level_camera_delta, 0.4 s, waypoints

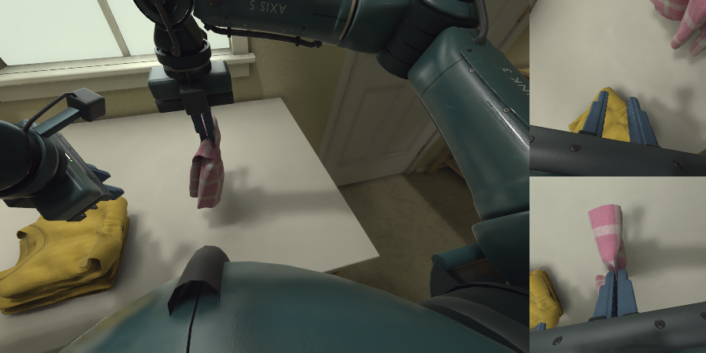R -108 235 311, -1 100 7, 97 -1 25, 3. L -255 255 207, -13 86 50, 67 45 -59, 26. Base. Head -14 48. Camera 1226, 0 75 66, 100 0 0

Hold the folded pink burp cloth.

R500500500500500500498 L500500500 B500500500
